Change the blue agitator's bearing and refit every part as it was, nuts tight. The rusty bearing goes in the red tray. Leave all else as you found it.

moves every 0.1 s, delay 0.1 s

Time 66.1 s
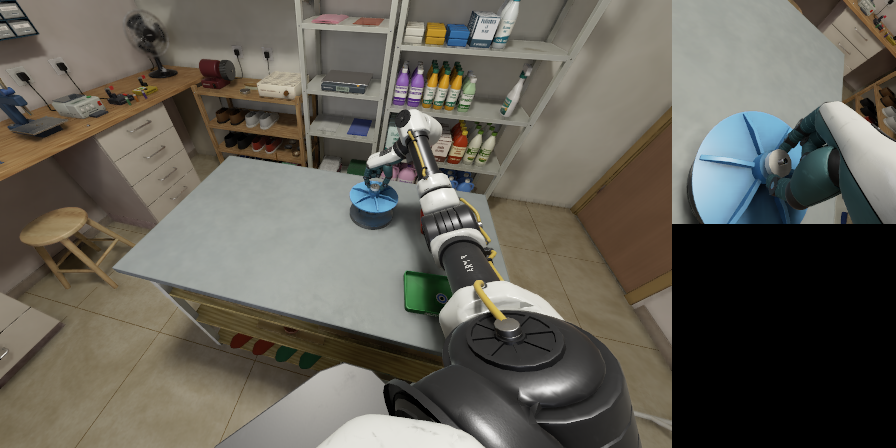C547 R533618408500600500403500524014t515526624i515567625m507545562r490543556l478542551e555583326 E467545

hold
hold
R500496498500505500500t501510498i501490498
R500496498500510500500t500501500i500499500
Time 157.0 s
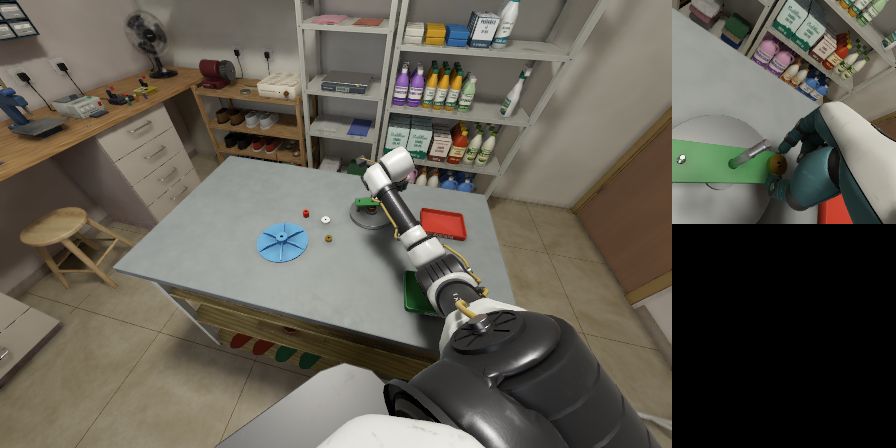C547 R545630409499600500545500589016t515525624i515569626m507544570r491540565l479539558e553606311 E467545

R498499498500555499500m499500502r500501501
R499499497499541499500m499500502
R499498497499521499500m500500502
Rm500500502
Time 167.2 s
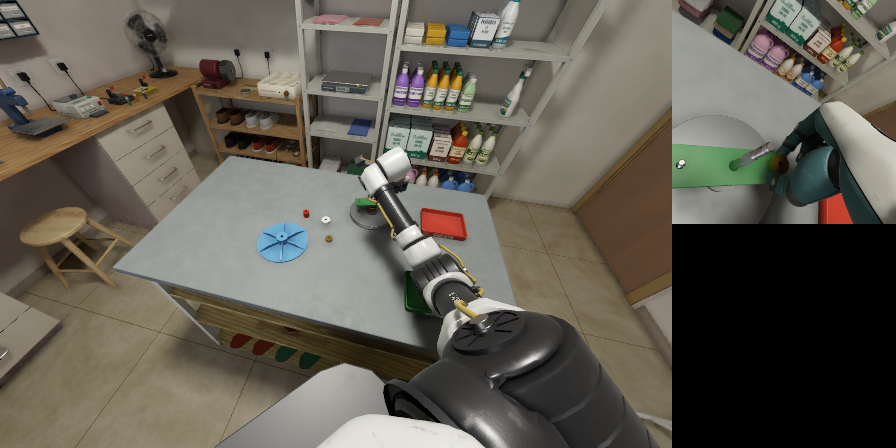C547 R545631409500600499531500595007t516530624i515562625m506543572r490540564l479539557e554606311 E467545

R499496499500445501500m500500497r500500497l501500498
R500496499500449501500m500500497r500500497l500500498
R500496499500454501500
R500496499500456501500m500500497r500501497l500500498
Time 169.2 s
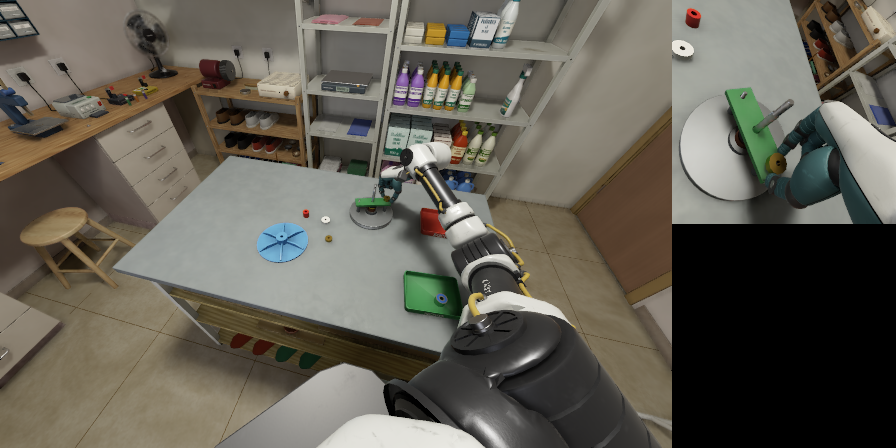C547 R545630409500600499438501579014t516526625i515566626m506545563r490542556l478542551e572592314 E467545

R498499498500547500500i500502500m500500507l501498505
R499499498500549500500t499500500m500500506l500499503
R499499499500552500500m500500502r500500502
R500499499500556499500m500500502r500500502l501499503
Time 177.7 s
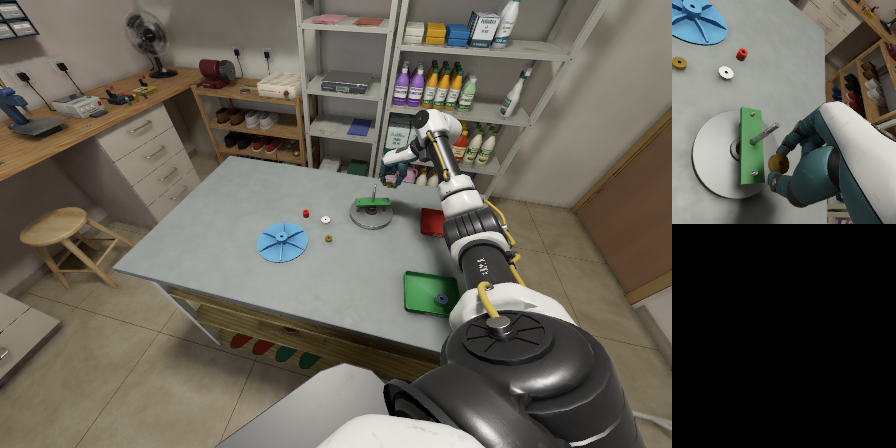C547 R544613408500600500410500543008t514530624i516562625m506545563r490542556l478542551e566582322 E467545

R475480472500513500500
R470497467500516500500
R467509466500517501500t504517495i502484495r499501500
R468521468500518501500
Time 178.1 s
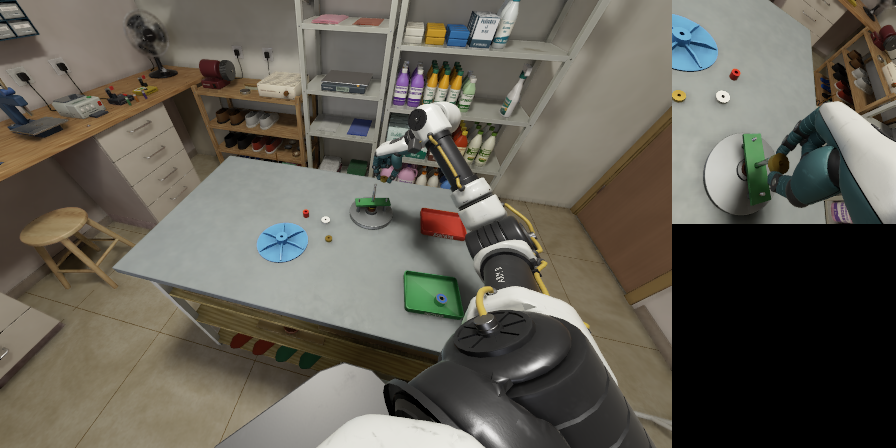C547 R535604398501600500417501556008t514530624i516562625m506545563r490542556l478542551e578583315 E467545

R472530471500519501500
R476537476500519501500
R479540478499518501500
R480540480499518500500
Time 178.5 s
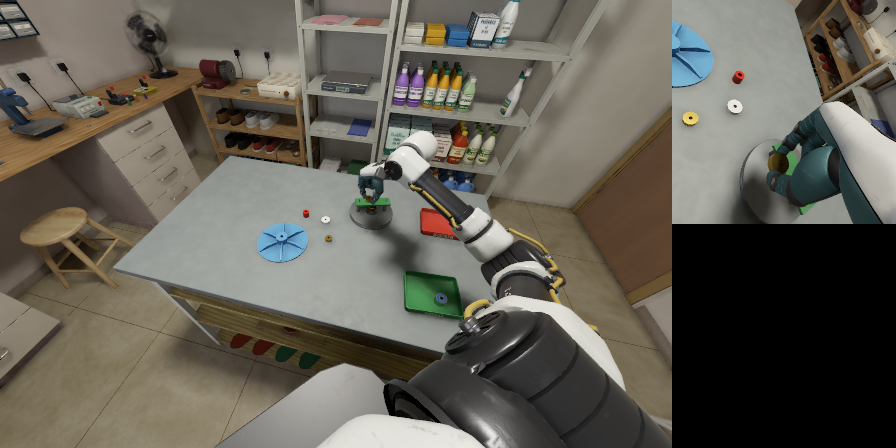C547 R524616387500600500434500575008t516530624i516562626m506545563r490543556l478542551e583591306 E467545

R480540480500519500500
R482539482500516500500
R486539485500512499500
R492534491500507499500
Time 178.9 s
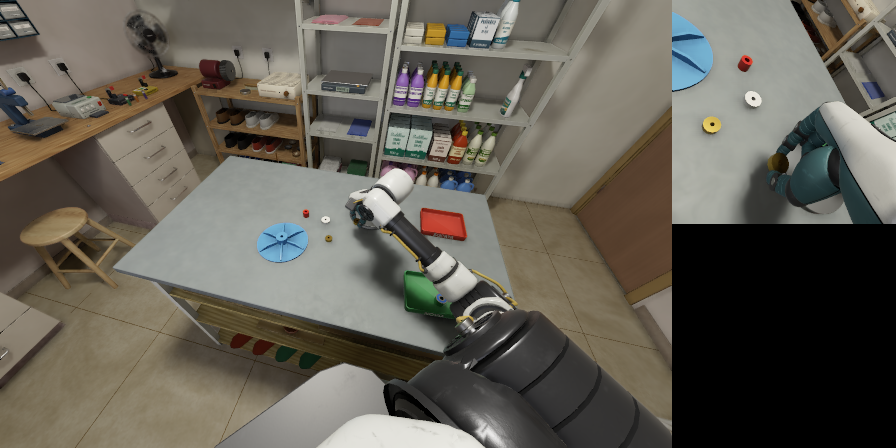C547 R516633379499600499455500589008t516530624i516562626m506545563r490543556l478542551e570611295 E467545

R496530495
R500521499
R500514500
R500507499
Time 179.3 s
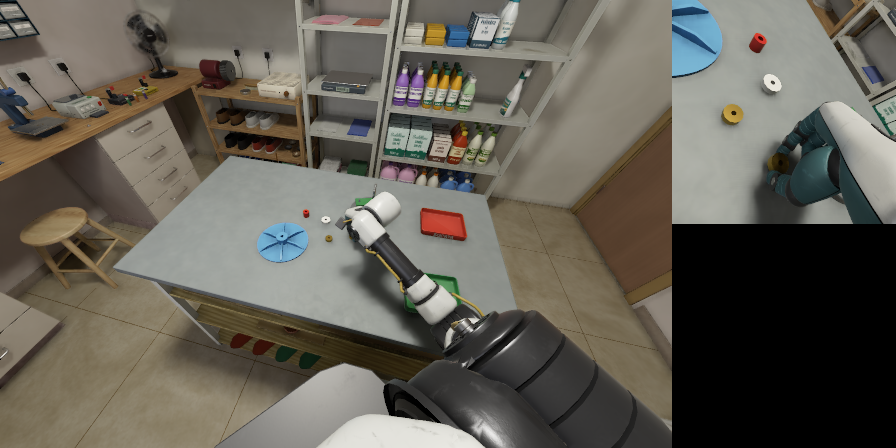C547 R514645377500600499461500592008t516530624i516562626m506545563r490543556l478542551e563619288 E467545

hold
hold
hold
R499500499t501511497i501489497
R499499499500499500500t500503499i500498499
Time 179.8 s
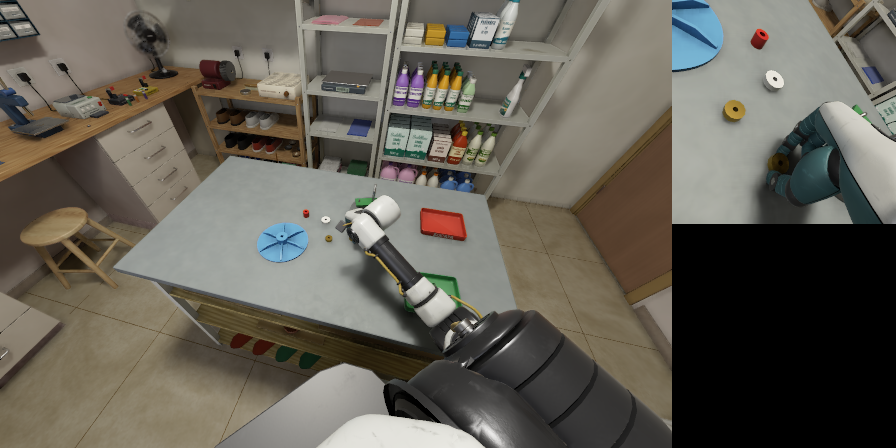C547 R514647378499600500461500592008t516530624i516562626m506544563r490543556l478542551e563619288 E467545

Rt500499500i500502500
R500498499500501499500t500497500i500504500
R500496499t500494500i500507500m500500501r500500501l500500501
R499493499t500482500i500519500m500499505r500498503l500498504
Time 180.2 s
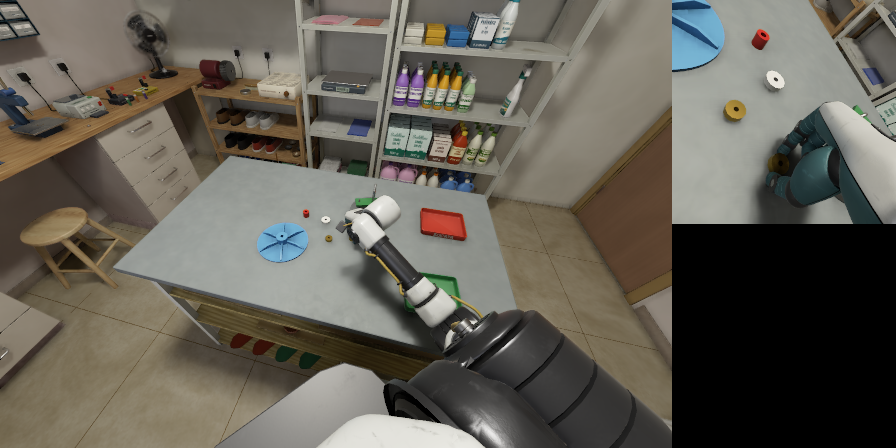C547 R514647377500600500460500592011t516528624i516564625m506544563r490543556l478542551e563619288 E467545

R499486500t500487500i500515500m500499506r500498506l500499503
R499476500i500509500m500500506r500499504l501498505
R500463500i500501500m500500506r500500502l501500503
R501452501m500500505r500500502l500500503
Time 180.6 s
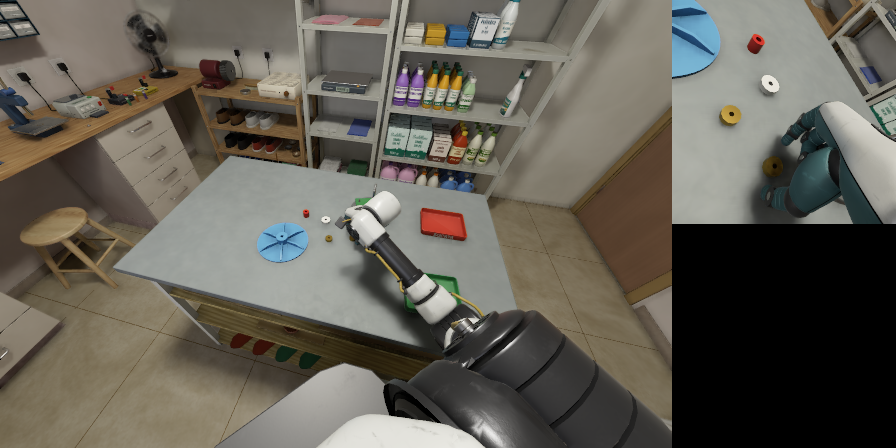C547 R514642377500600500461500592033t516514624i515581626m506544568r490541561l478540555e563618289 E467545

R504447505m500500504l500500502
R509446511499500501500r500500502
R515453518499502503500t499500500r500500502l501500501
R521461524498505506500r500500502l501500501
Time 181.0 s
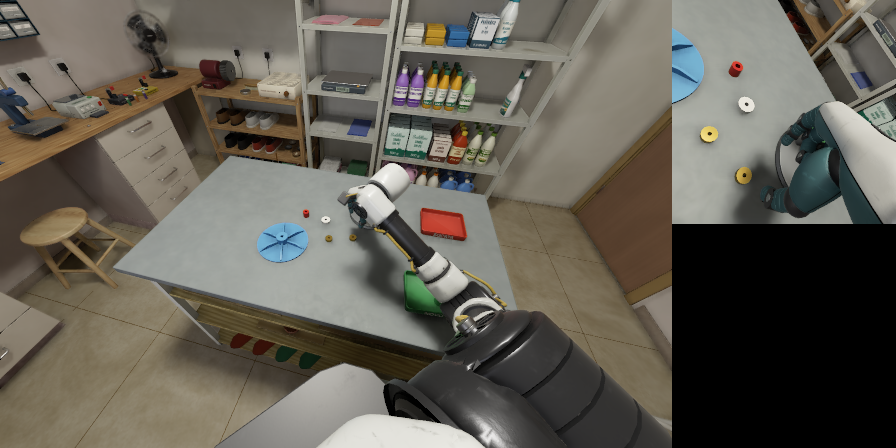C547 R516623380500600500461500592033t516513624i515580626m506544574r490541563l478540558e569609299 E467545

R525474528498509510500
R527481531497512513500r500500501
R528490532497513514500r500499501l500499501
R529495533498513514500
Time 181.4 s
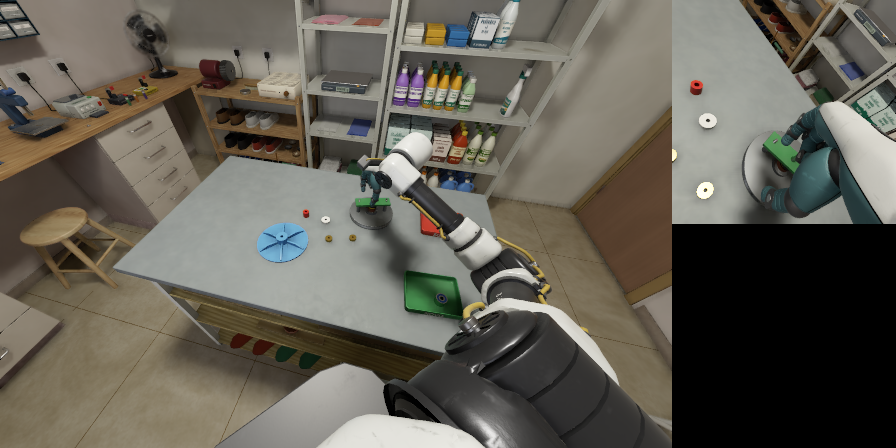C547 R525611391488599497471499596034t515513624i515580626m506544574r490541565l479540559e581593306 E467545

R528500532498512513500
R526502529498512512500
R521501523498509510500
R514500515499507507500
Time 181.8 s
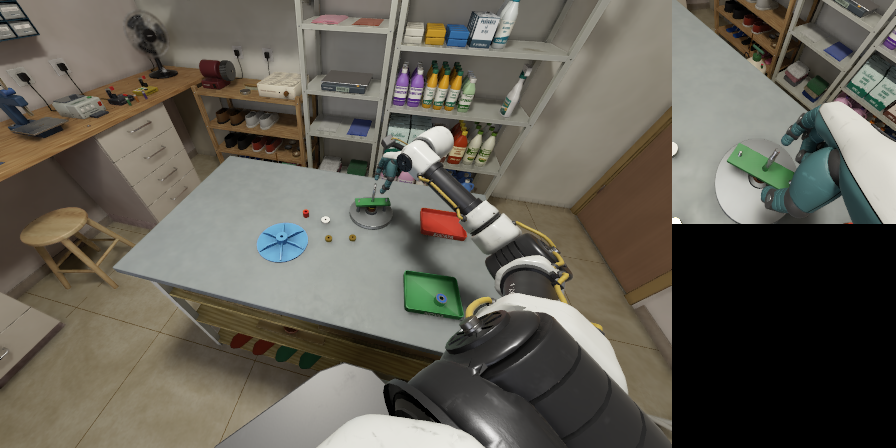C547 R536611404469595497489500599034t515513624i515580626m506544574r490540566l478539560e585586308 E467545

R507499507
hold
hold
hold
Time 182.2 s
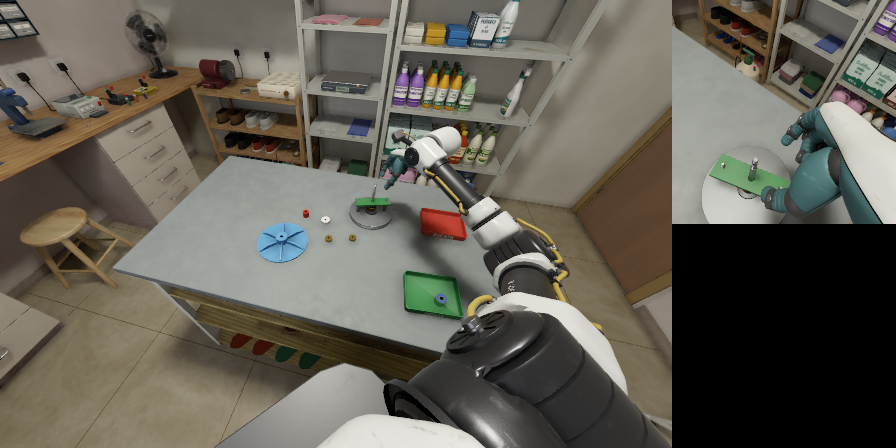C547 R540611408462593498495500600034t515513624i515580626m506544574r490540566l478539560e584585309 E467545

R495507499t501503500i500498500
R491516499t500509499i500492499m500500498r500500499l501501498
R485528498t500503500i500497500m500499500r501500500l501500500
R483535498t500499500i499500500m500500501
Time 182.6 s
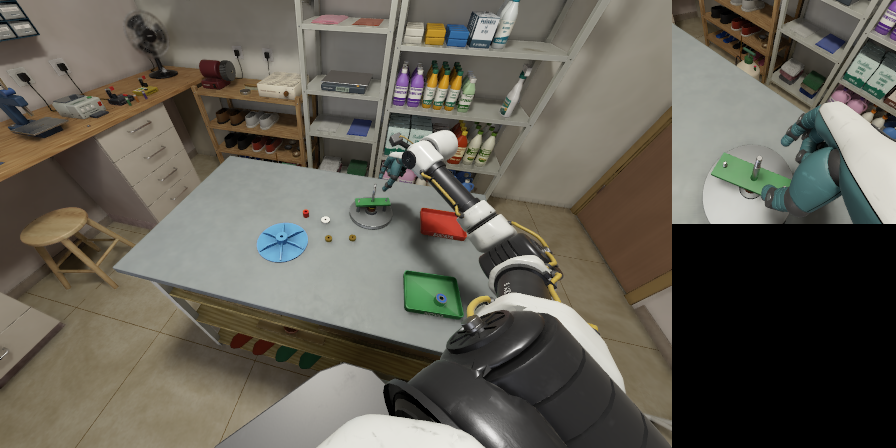C547 R538615408463593498495500600029t515516624i515578625m506544574r490540566l478539559e582588309 E467545

R486538498i500503500m500500501r500500501l500500501
R491535499t500498500
R497528498
R499518498
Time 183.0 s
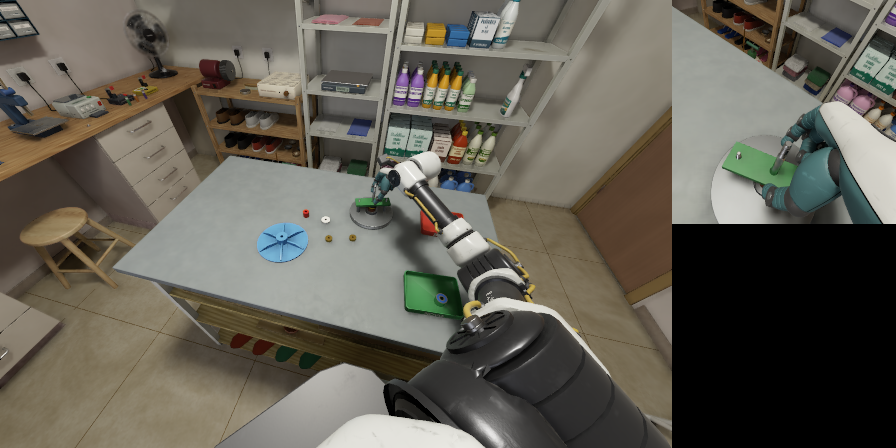C547 R533629408463593498495500600030t515516624i515578625m506543574r490540566l479539560e575598307 E467545

R500508498
hold
hold
hold
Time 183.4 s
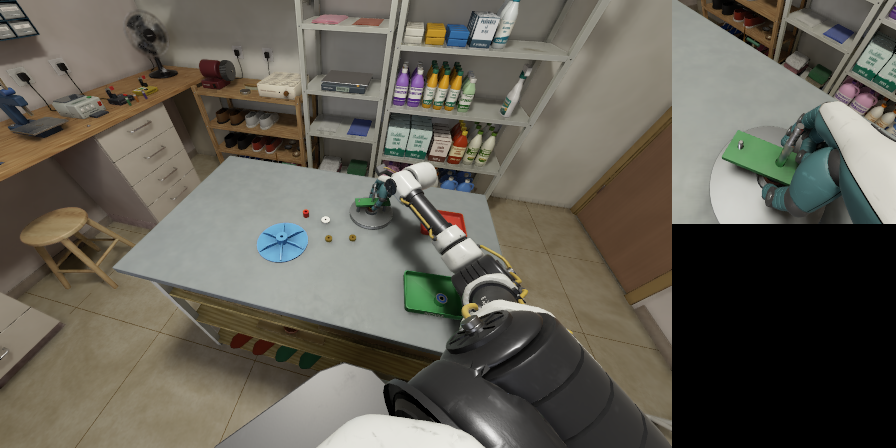C547 R533635408463593498495500600030t515516624i515578625m506543574r490540566l479539560e573600306 E467545

hold
hold
R500497499
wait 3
Rt500512500i500489500
Ri500488500
Rt500512500i500488500
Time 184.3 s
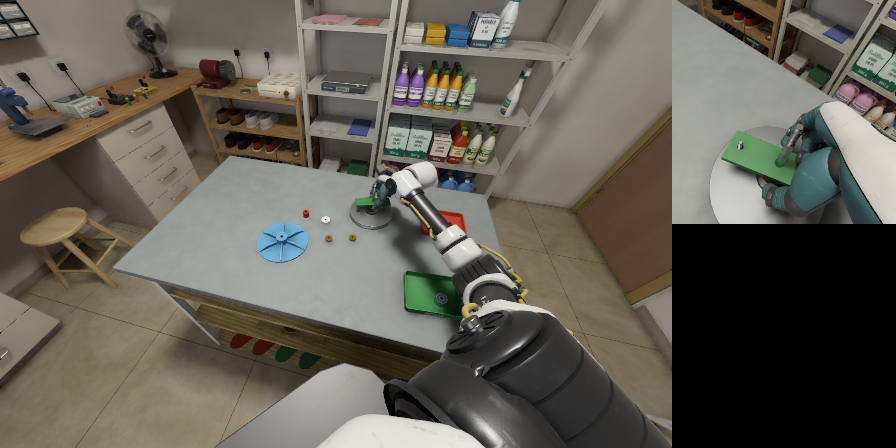C547 R533635408463593498495500600027t515518624i515576625m506543574r490540566l479539560e573600306 E467545

Rt500501499i500498499
Rt501508498i501492498m500500498r500500498l500500498
Rt501514496i502485496m500500497r500500497
Rt501516496i502485496m500500497l501500497
Rt501518496i502483496m500500497r500500497
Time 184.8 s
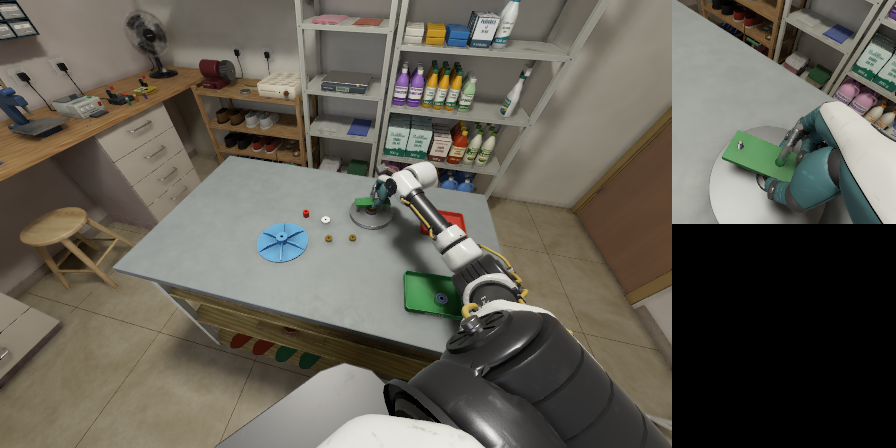C547 R533635408463593498495500600018t515523624i515570625m506543571r490540564l479539558e573600306 E467545

Rm500500497r500500497l501501497
Rm500500497r500500497
R499493499m500500497r500500497l500500498
R499484499i502483495m500500497r500501497l500500498
R500471499
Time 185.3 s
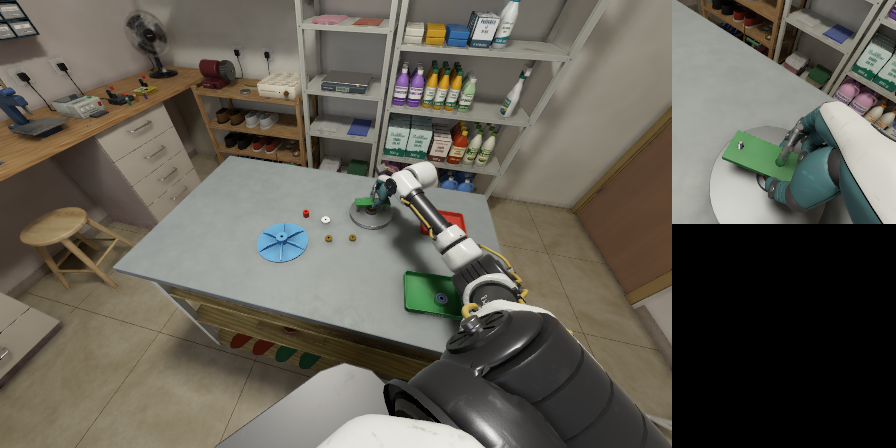C547 R533634408463593498495500600018t515524624i515570625m506544568r490540560l479540555e573600306 E467545

R500459499t502517496m500500497r500501498l500501498
R499451498
R497447496
R489456487m500501499r500501499l500501499
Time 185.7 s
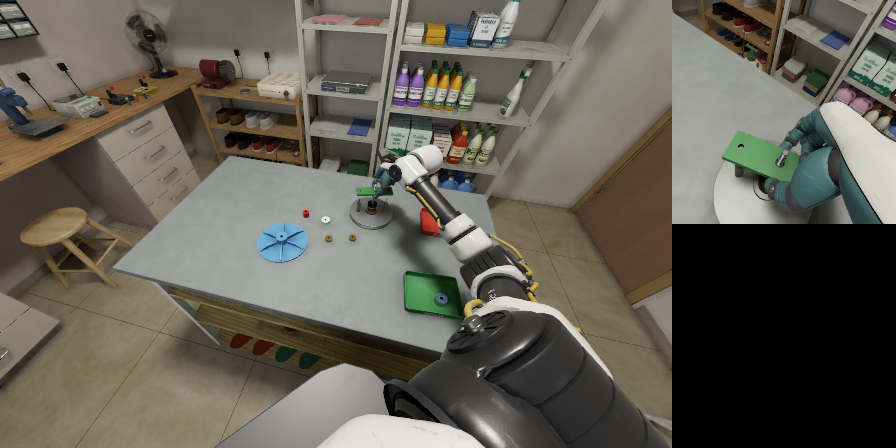C547 R533620408463593498495500600018t515523624i515569625m506544564r490541558l479541552e577594309 E467545

R476474473
R468494463
R465506460m500501499r499501499
R467517463
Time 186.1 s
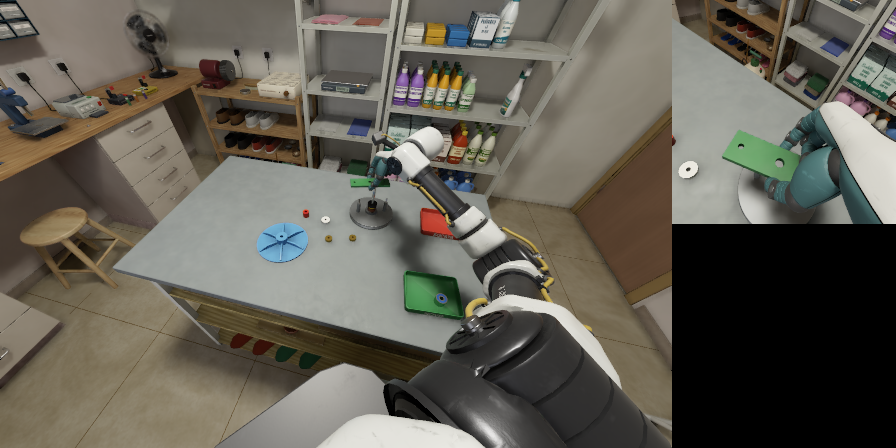C547 R525609399463593498495500600019t515523624i515569625m506545563r490542557l478542551e581591307 E467545

R470528467
R474535471
R475539473
R477540475
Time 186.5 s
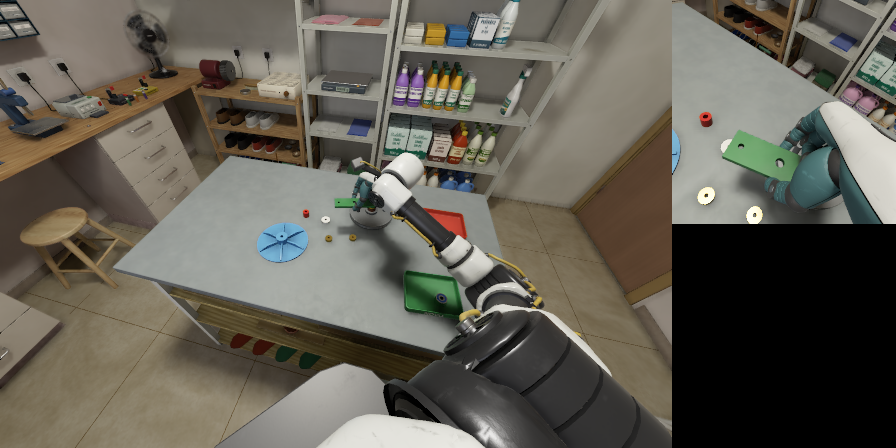C547 R513620386463593498495500600019t515523624i515569625m506545562r490542556l478542551e577603300 E467545

R480539477
R486535484
R492534491
R497528497
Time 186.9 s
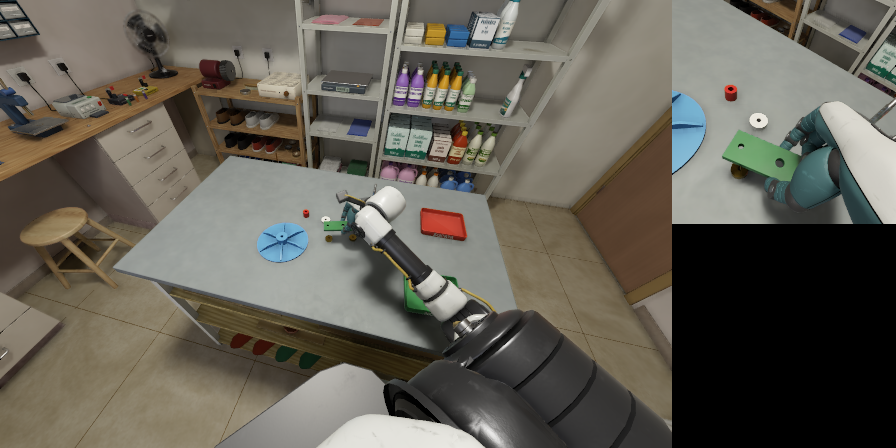C547 R506636377463593498495500600019t515523624i515569625m506545562r490542556l478542551e567617289 E467545

R499519499t501518496
R500509499
hold
hold
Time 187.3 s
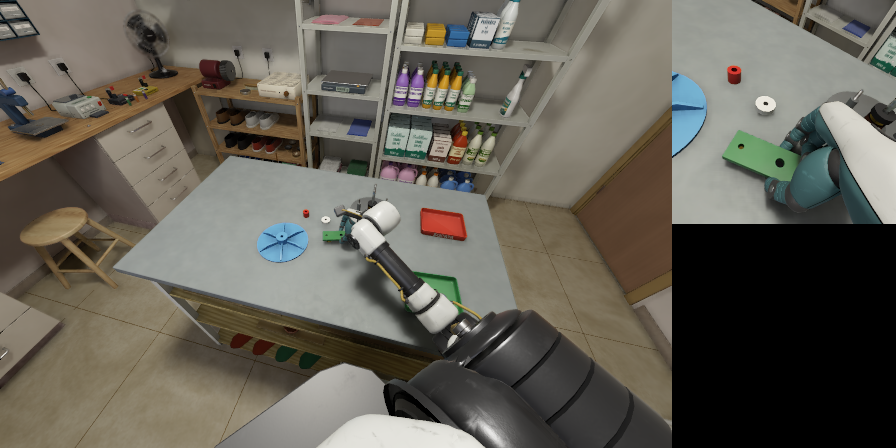C547 R505645377463593498495500600019t515523624i515569625m506545562r490542556l478542551e564620285 E467545

hold
R499498500500499500500t500509498i501492498
Rt501500500i500499500
Rt500498500i500502500
R500497499500501500500t500496500i500504500
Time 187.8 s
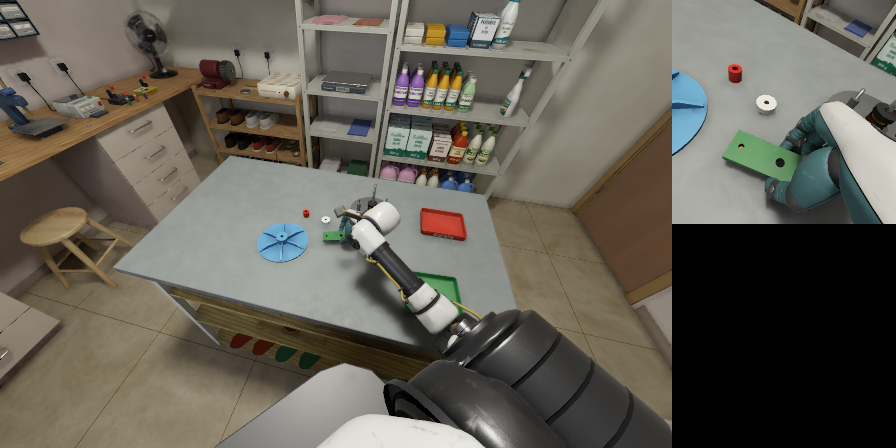C547 R505645377463593498494500600020t515522624i514570625m506545562r490542556l478542551e564620285 E467545

R500496499t500493500i500507500m500499503r500499502l500499501
R499493499m500499506r501497503l500498504
R499486499t500497500r500499506l500499503
R501477501m500500506r500499504l501498503
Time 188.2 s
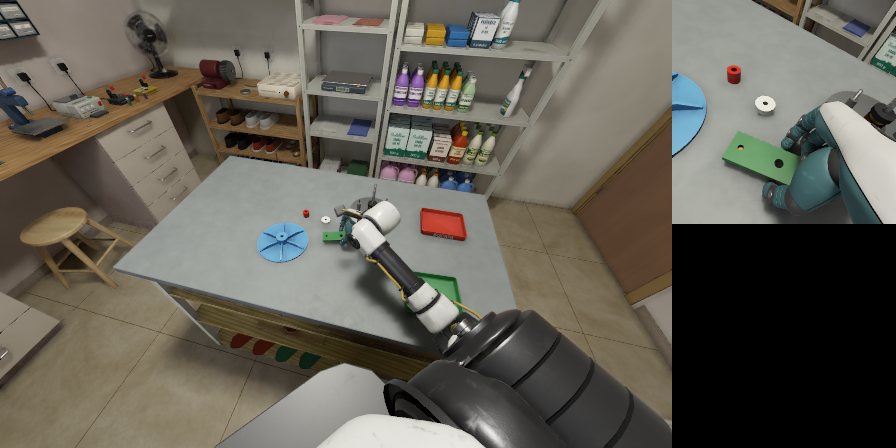C547 R505644377463593498495500600029t515516625i514577625m506544565r490541558l478541553e564620285 E467545

R508468508500496499500i501500500m500500506r500500503l501499504
R516461517501491498500m500499505r500500502l501499504
R522457524501487498500r500500502l500501503
R525457527501486498500r500500502l500500502
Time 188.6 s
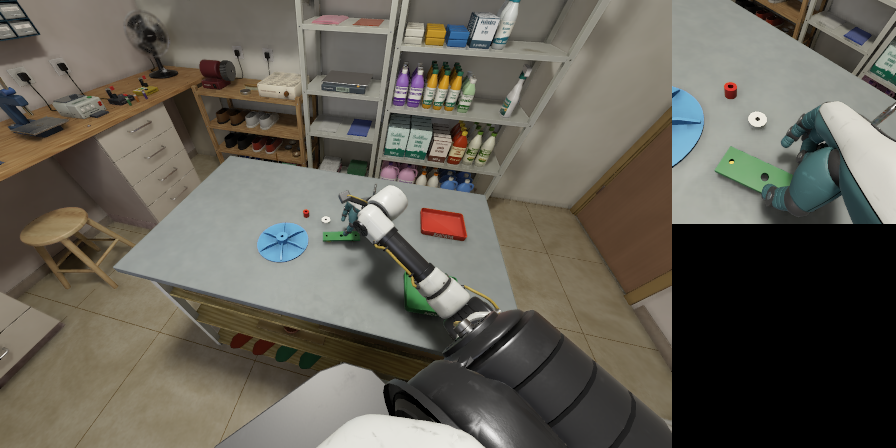C547 R509633380464593496489500599030t515515624i515578625m506544573r490540563l479539558e571612293 E467545

R527459529500485498500m500500501r500500502
R528463531501485498500r500500502
R531470534501486498500
R533478536501486497500
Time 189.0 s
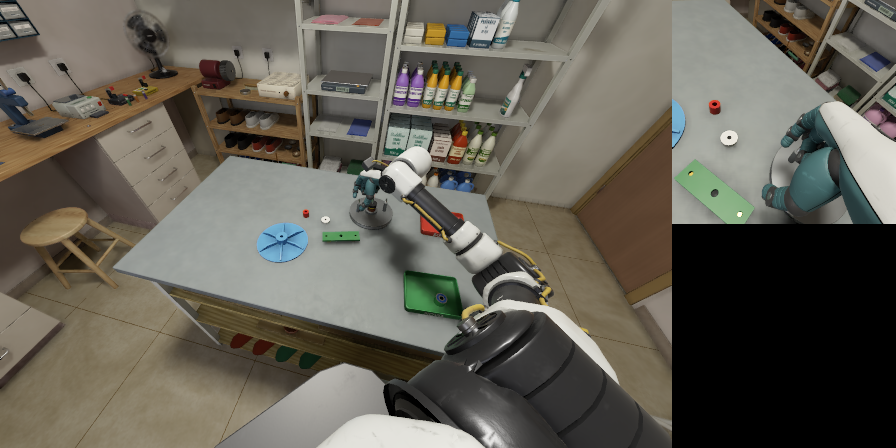C547 R519617392468594490469500595030t515515624i515577625m506543574r490540565l478539560e581594306 E467545

R534486536501486498500
R532493535501487498500
R525497527501490498500
R517499518501492498500
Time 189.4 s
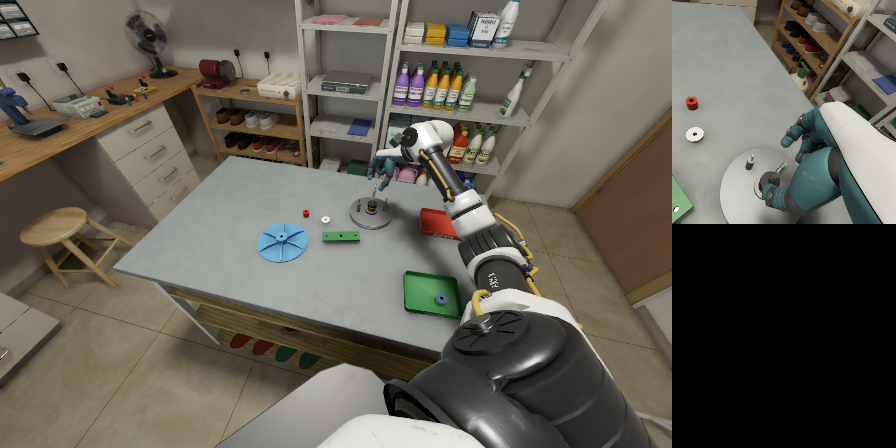C547 R533611407473595485452500588030t515515624i515577625m506543574r490540566l478539560e572587317 E467545

R509499508
hold
hold
hold
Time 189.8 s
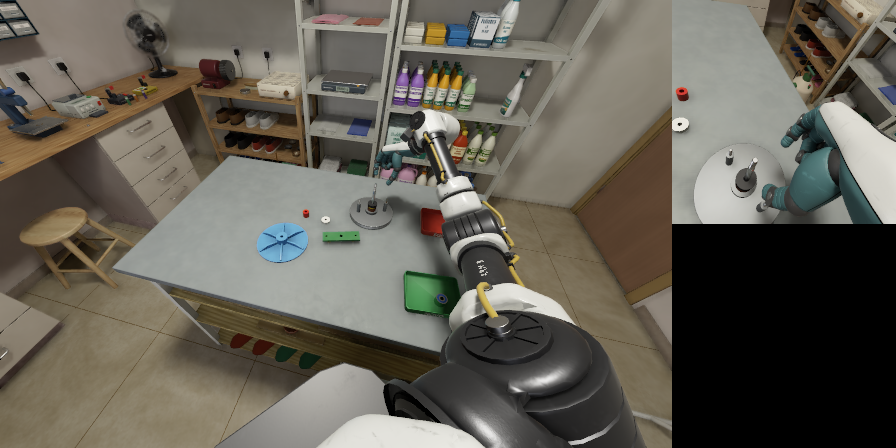C547 R538611412475596484445500584030t515515624i515577625m506543574r490540566l478539560e566584322 E467545

hold
hold
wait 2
R496507495t500503500i500498500
R492517493t501509499i501492499m500500498r500500499l501500499
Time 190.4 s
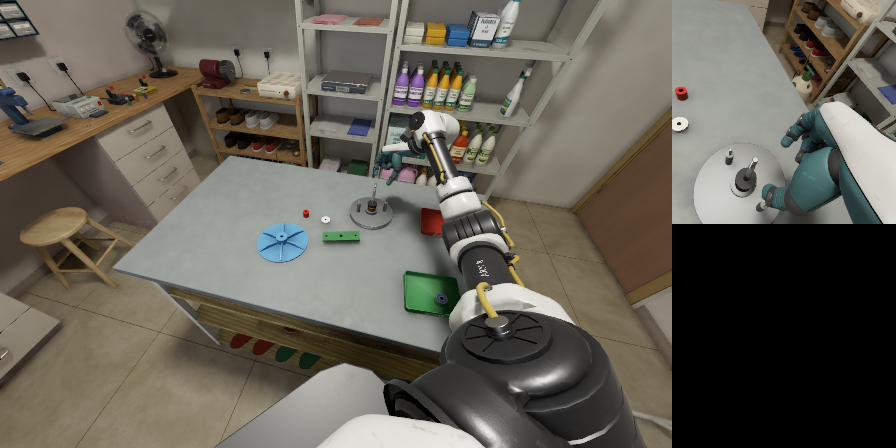C547 R538612412476596484446500584030t515516624i515577625m506543574r490540566l478539560e566584322 E467545

R488530490t500504500i500497500m500500499r500501500l501500500
R486538489t500509499i500492499m500500498r500500498l500501498
R489542491t499498500i499502500m500500501r500500501l500500501
R494540494t500497500l500500501
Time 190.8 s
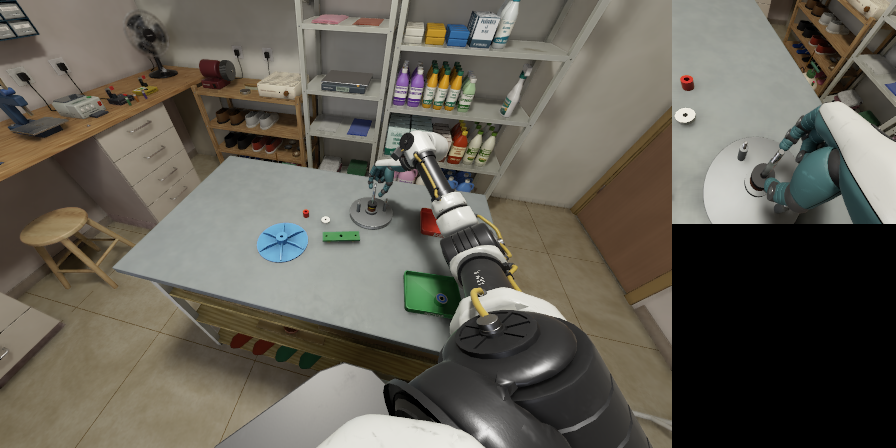C547 R533625409476596484446500584018t515524624i515570625m506543573r490540565l479539559e566590318 E467545

R498530497i500504501
R499520498
R500509498500500500500
hold
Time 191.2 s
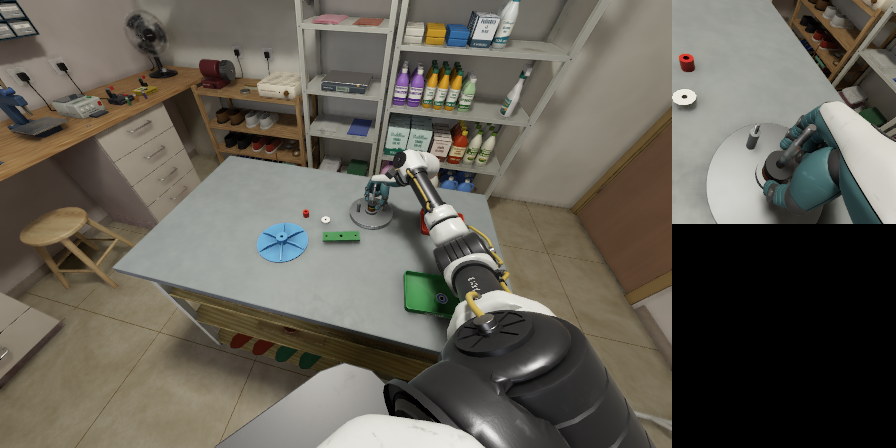C547 R532637408475596484446500584024t515519624i515574626m506543574r490540566l479539560e564595316 E467545

R500498498
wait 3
Rt500505500i500495500
hold
Ri500495500
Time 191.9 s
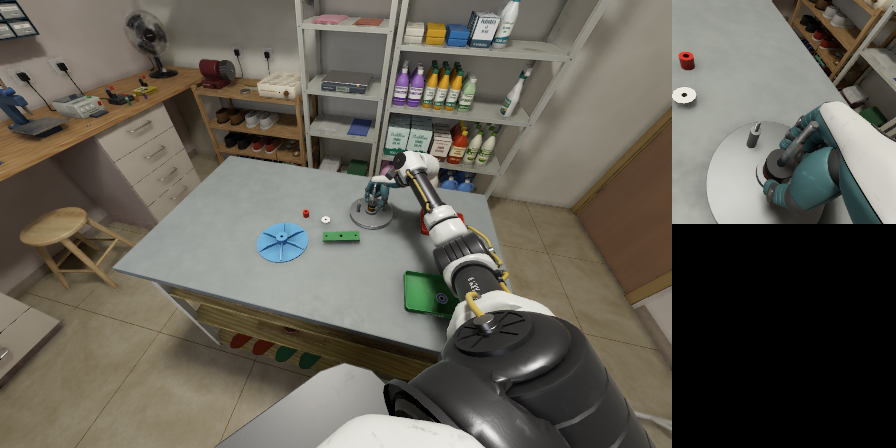C547 R533637408475596484446500584021t515521624i515572626m506543574r490540566l479539560e564595316 E467545

Rt500504500i500494500
hold
Rt500499500
Rt501510498i501489497m500500499r500500499l500500499
Rt502522494i503478492m500500497r500500497l500500497
Rt503531489i505470487l501500497
Rm500500497r500500497
